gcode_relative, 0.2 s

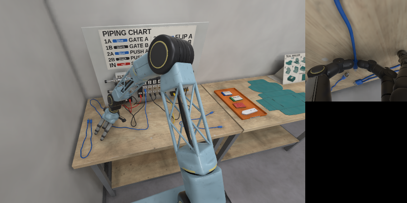R 699 316 7, 15 35 -93, -79 61 10, 6, tips 0 -17 157, 30 112 166, 0 12 160, -30 94 176. Base. Head -16 40. Camera 22 180 749, 74 -21 -64, -28 -96 0

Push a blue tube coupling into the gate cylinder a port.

G91 G1 X0.8 Y-0.4 Z16.9 A0.0 B0.0 C0.0 S0.0
M100 (index) 0.0 -2.0 1.2
